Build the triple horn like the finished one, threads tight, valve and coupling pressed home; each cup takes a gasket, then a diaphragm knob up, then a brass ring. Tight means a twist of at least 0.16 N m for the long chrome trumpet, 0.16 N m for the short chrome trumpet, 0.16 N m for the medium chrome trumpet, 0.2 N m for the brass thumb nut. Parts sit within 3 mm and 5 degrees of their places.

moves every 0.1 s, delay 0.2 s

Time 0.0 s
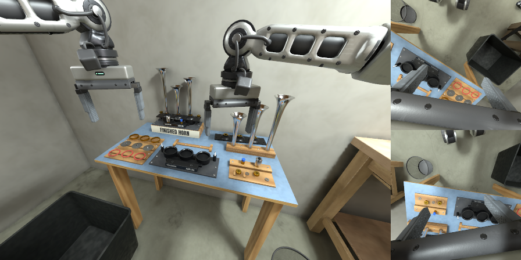C528 R521549336500600500401500487110e583506300 L446539335500600500401500487110e408496275 E493528

hold
R500497500 L500497500
R500491500e500491500 L500491500e500491500
R500482500e500482500 L500483500e500482500
R500476500e500477500 L500476500e500477500
R500473500e499476500 L500473500e501477500
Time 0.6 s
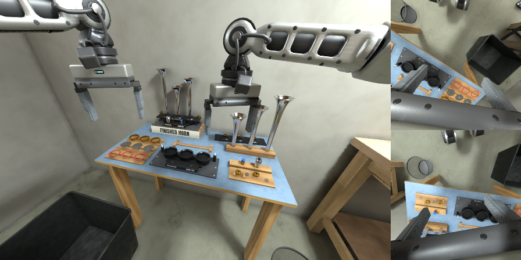C528 R521549336500600500401500487110e583507300 L446538335500600500401500487110e409497275 E493528

R500474500e499477500 L500474500e501477500
R500478500e500478500 L500478500e500478500
R500482500e501479500 L500482500e499479500
R500487500e501482501 L500487500e498481500
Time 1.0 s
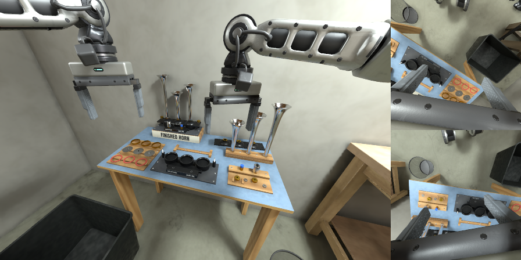C528 R521547336500600500401500487110e583506300 L446537335500600500401500487110e409497275 E493528

hold
hold
hold
hold
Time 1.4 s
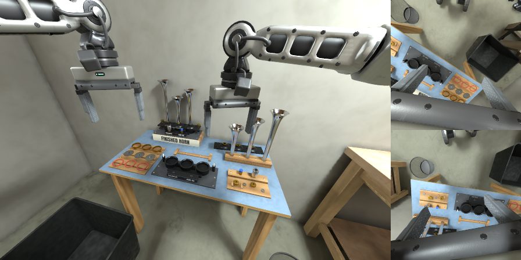C528 R521550336500600500401500487110e583506300 L446539335500600500401500487110e408496275 E493528

hold
E501503
E507521
E516550
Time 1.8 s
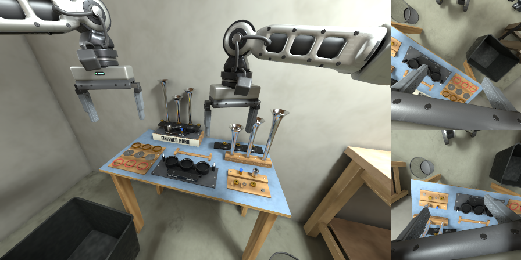C528 R521549336500600500401500487110e583506300 L446539335500600500401500487110e408496275 E493528

E524577
E526587
E522572
hold
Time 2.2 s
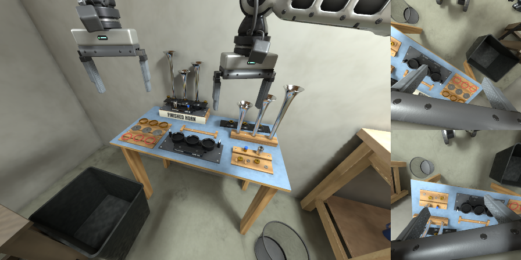C540 R528546335500600500400500493110e587502295 L453535339500600500400500493110e411492281 E496540

hold
hold
hold
hold
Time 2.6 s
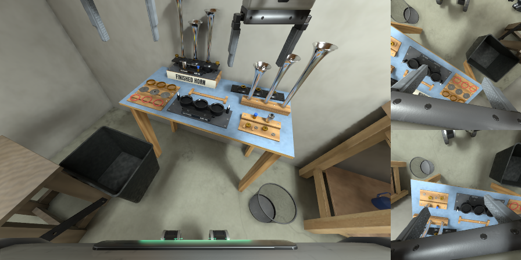C551 R534542334500600500400500499110e591498291 L459532343500600500400500499110e414489288 E500551

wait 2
B502500503
B510500513
B522501528
B535501543
R498501503 L498502503 B545502556
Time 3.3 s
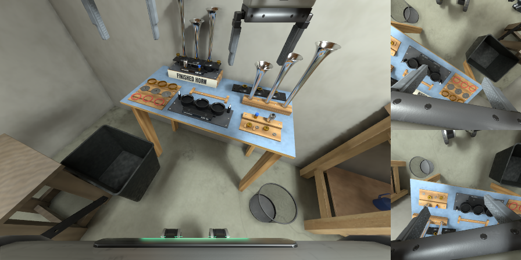C551 R534542334500600500400500499110e591498292 L460531343500600500400500499110e414489289 E500552

B552503566
R498500501 L498500500 B556504571
B557504573
B555504571
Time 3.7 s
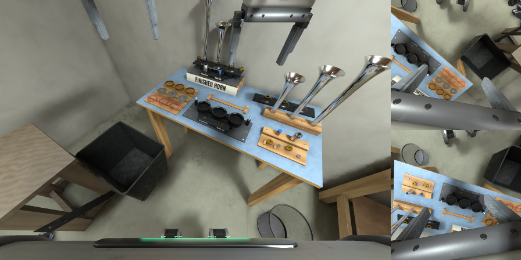C551 R534542334500600500400500499110e591498291 L459532343500600500400500499110e414489288 E500552

B550503565
B543502555
L501499499 B534501543
B522501528
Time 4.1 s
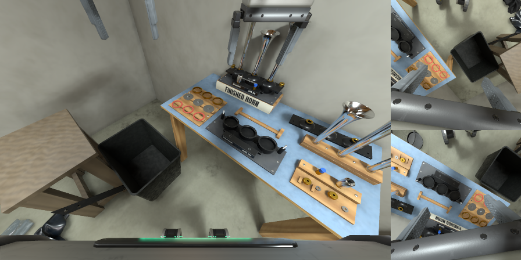C552 R534542334500600500400500499110e591498291 L459532343500600500400500499110e414489288 E500552

R502499498 B510501512
L502499498 B503500497
L502499498 B505500485
B512499473
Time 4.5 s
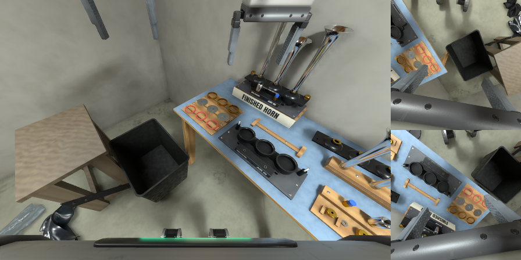C552 R534542334500600500400500499110e591498291 L459532343500600500400500499110e415489287 E500552

R501502502 B519499462
L501501502 B524499452
R502500500 B528499444
B532498436
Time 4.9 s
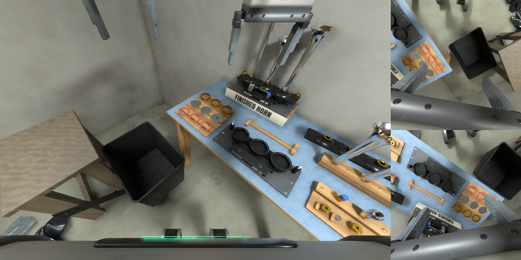C551 R534542334500600500400500499110e591498291 L460532343500600500400500499110e415489288 E500552

B535498429
R501501501 B537498424
L501500501 B538497421
B539497419
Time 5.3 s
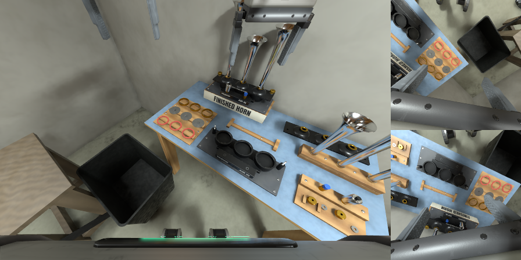C552 R535542334500600500400500499110e592498291 L460532343500600500400500499110e415489288 E500552

B539497420
B538497422
B536497426
B533498431
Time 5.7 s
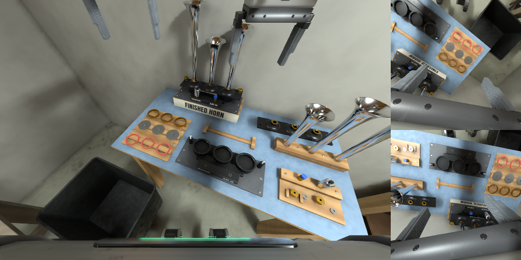C552 R535542334500600500400500499110e592498291 L460532343500600500400500499110e415489288 E500552

B530498438
B526499446
B521499456
L499500499 B516500466
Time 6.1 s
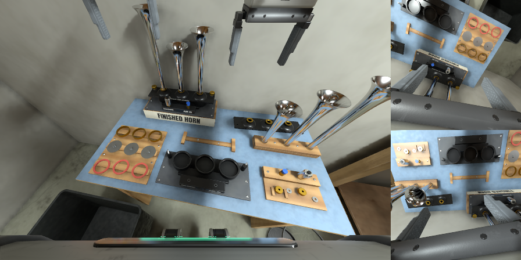C552 R535542334500600500400500499110e592498291 L460532343500600500400500499110e415489288 E500552

R499499499 B511500477
B505500489
R498499500 L498499499
hold
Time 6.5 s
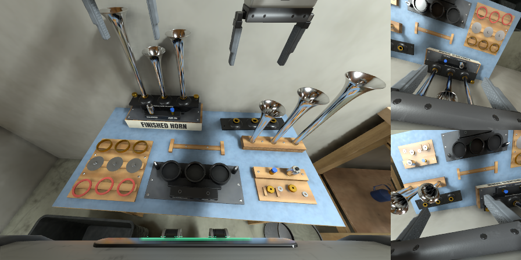C552 R535542334500600500400500499110e591498291 L460532343500600500400500499110e415489288 E500552

hold
hold
L497511493500500500489
L493523485500500500470
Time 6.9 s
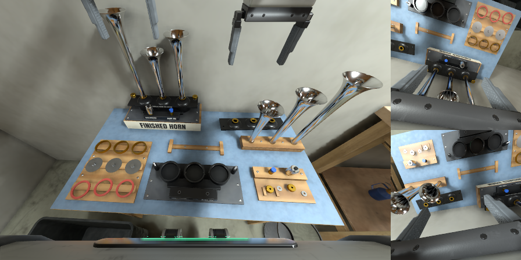C551 R534542334500600500400500499110e591498291 L460531343500600500400500499110e415489288 E500552

L488536476
L485545470500501500482
L484551466e466515484
L484553465500501500485e469515484
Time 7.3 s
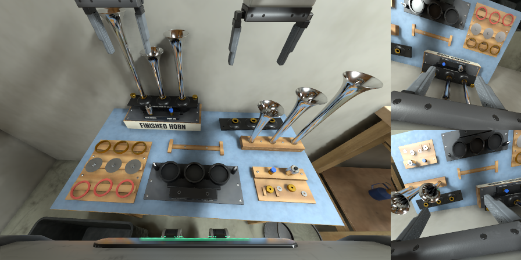C552 R534542334500600500400500499110e591498291 L457540338500600500400500499080e407491286 E500552

L485553464e471518485
L484553464499501500489e474521487
L484553464
L484553464499501500491e474532488
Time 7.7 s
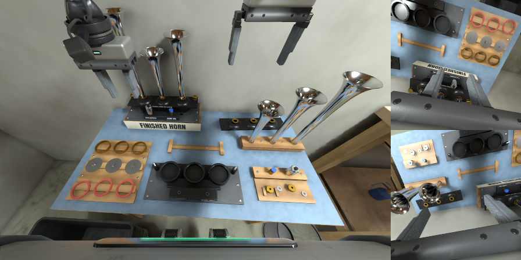C552 R534542334500600500400500499110e591498291 L450563323500600501400500500047e393498279 E500552

L484553464e472543487
L483553465500501500494e475543484
L483553465500501500500e480541482
L484553465500501500497e482541479
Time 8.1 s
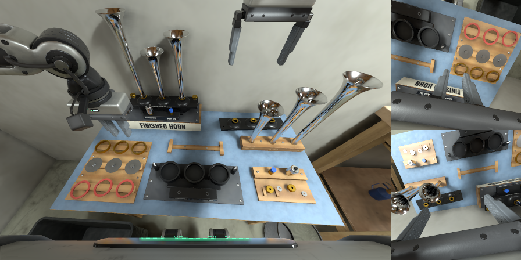C552 R534542334500600500400500499110e591498291 L444585308500600500400500502027e382512274 E500552

L484552465500501500500e483539475
Re500500500 L485549467e487535474
L487539474e491524478
L491528481500501500500e495514485
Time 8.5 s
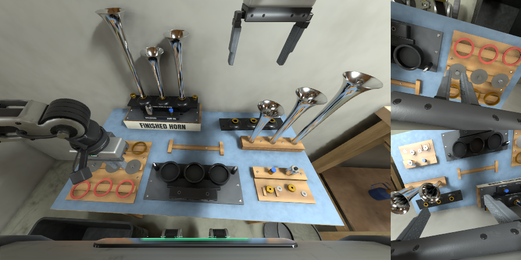C552 R534542334500600500400500499110e591498291 L437608293500600500400500503018e375529265 E500552

L495515490
hold
hold
hold
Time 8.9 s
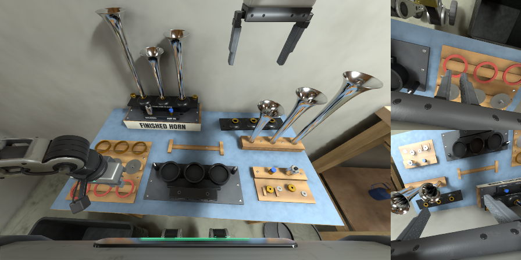C552 R534542334500600500400500499110e591498291 L433621284500600500400500504018e372537258 E500552

L500513501
L501525501e504511510
L501530500e505515510
L501526500
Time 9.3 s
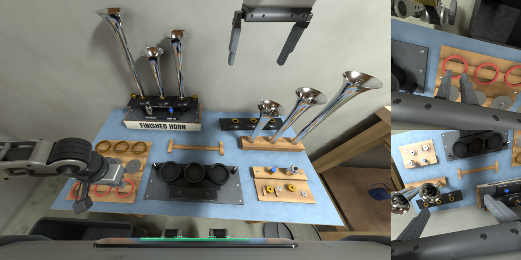C551 R534542334500600500400500499110e591498291 L433624284500600500400500504018e372537259 E500552

L500516500
L500506500
hold
hold
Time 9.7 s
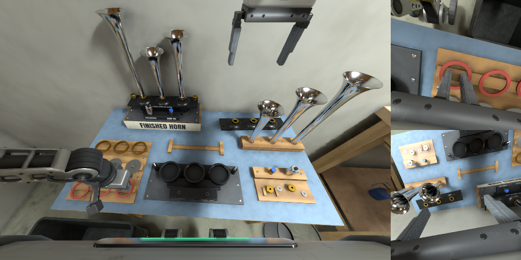C552 R534542334500600500400500499110e591498291 L433633284500600500400500504018e374542263 E500552

L500501500500500500513
hold
hold
hold
L500500500
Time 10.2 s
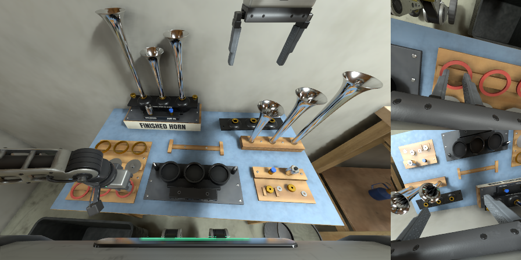C552 R534542334500600500400500499110e591498291 L433633284500600500400500504028e374542263 E500552

L500491500
L504480500
L518472503
L534472505
L547479507
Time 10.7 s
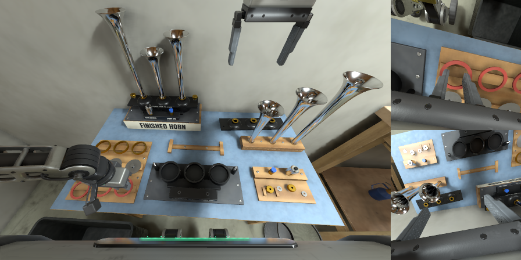C552 R534542334500600500400500499110e591498291 L435627284500600500400500504028e374541262 E500552

L554486508e539505559
L558491508e548505560
L559493508
L559495508
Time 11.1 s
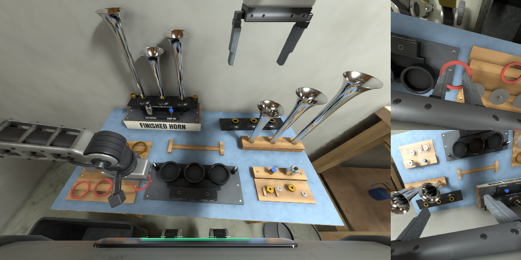C552 R534542334500600500400500499110e591498291 L455619287500600500400500504028e384542280 E500552

L559497507
L559500507
L559502508
L558504508
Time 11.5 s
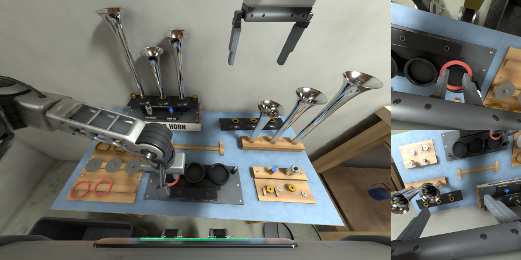C552 R534542334500600500400500499110e591498291 L480617291500600500400500504028e407546300 E500552

L558505508
L557507508
L553508507
L542506506
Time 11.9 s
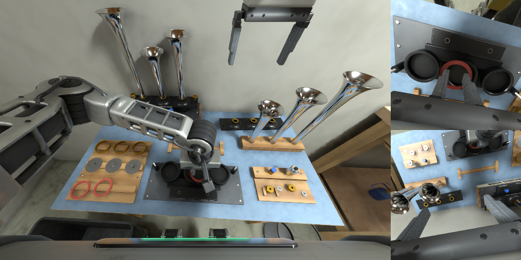C552 R534542334500600500400500499110e591498291 L504619295499600500400499504028e432550307 E500552

L529505504
L514503502
L504501501
L500500501
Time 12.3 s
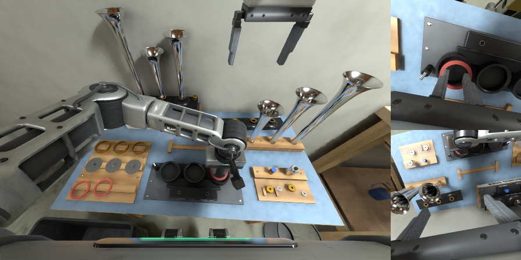C552 R534542334500600500400500499110e591498291 L520622297500600500400500504028e450553307 E500552

hold
L500502501
L500509501
L500517501
L500519501
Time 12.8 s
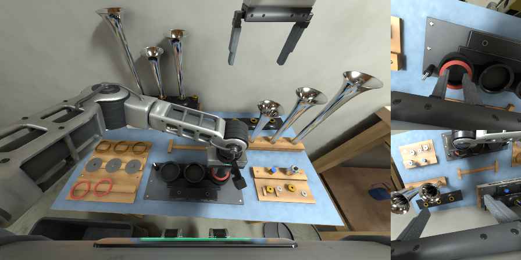C552 R534542334500600500400500499110e591498291 L521622297500600500400500504028e451553307 E500552

L500516500
L500509500
hold
hold
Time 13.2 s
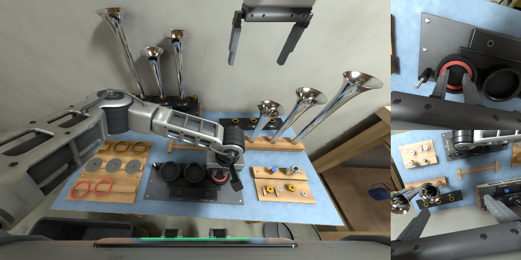C552 R534542334500600500400500499110e591498291 L521629297500600500400500504028e451557306 E500552

L500500500500500500490
hold
hold
hold
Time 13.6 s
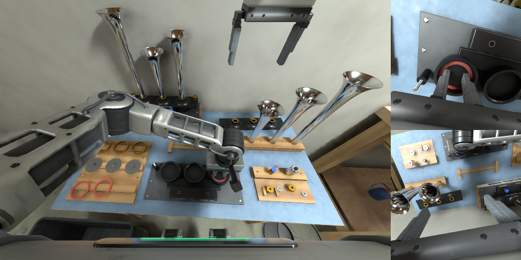C552 R534542334500600500400500499110e591498291 L521630297500600500400500504018e451557306 E500552

L500499500
L500489500
L496479500
L478477498
L457482496
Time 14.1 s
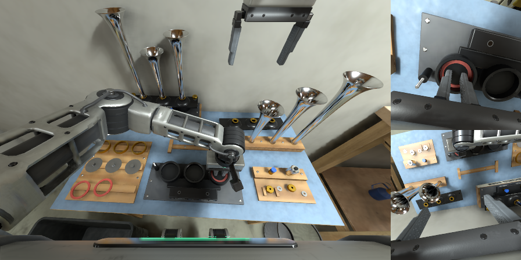C552 R534542334500600500400500499110e591498291 L521627297500600500400500504018e451556306 E500552

L444487495
L440492493
L439494493
L438495493
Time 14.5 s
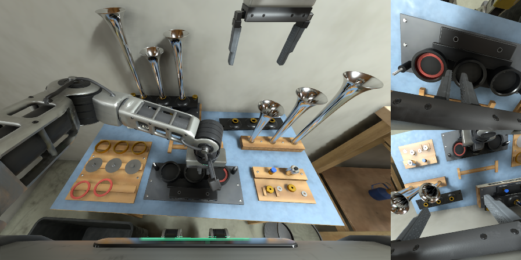C552 R534542334500600500400500499110e591498291 L503619295501600500400501504018e436550308 E500552

L437497494
L437499493
L438500493
L438500493
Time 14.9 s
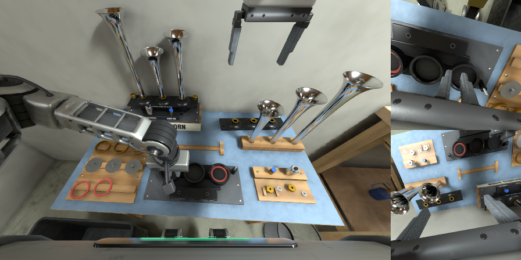C552 R534542334500600500400500499110e591498291 L476618292501600500400501504018e410546301 E500552

L438502493
L438503494
L438503494
L438504494
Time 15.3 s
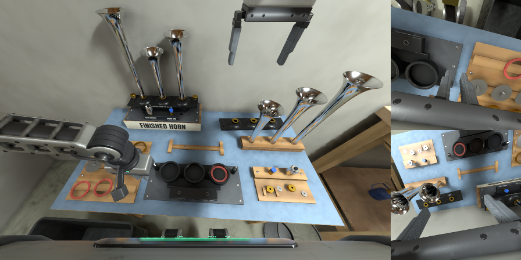C552 R534542334500600500400500499110e591498291 L450618289501600500400501504018e385541281 E500552

L440504493
L443504494
L454504495
L467503496
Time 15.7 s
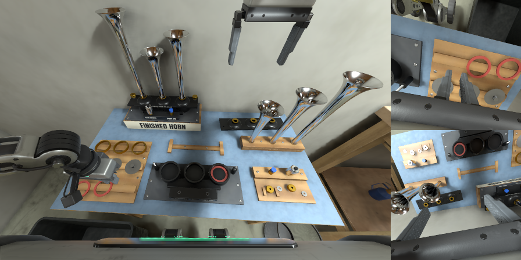C552 R534542334500600500400500499110e591498291 L425620286501600500400501504018e370537252 E500552

L483502499
L494501500
hold
hold
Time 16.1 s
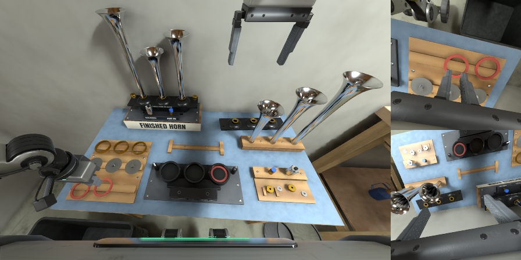C552 R534542334500600500400500499110e591498291 L413621285500600500400500504018e369535237 E500552

L500511500
L500523500
L500529500
L500527500
L500517500
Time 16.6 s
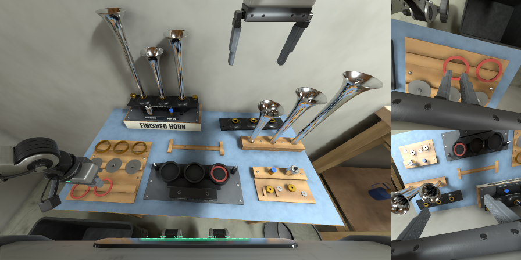C552 R534542334500600500400500499110e591498291 L413625285500600500400500504018e369536239 E500552

hold
hold
hold
L500500500500500500514
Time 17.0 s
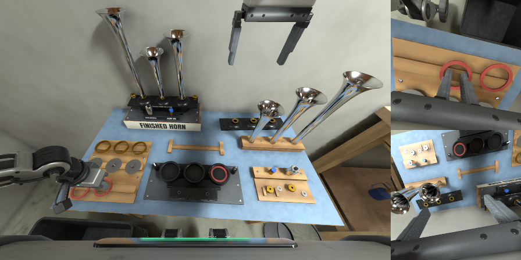C551 R534542334500600500400500499110e591498291 L413633285500600500400500504018e369538244 E500552

hold
hold
hold
L501494500
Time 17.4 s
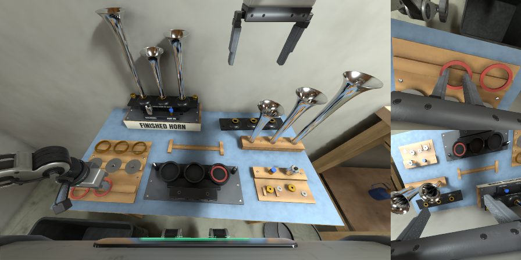C552 R534542334500600500400500499110e591498291 L413633285500600500400500504029e369538244 E500552

L504484501
L517477503
L537478505e504501527
L553480507e509501549
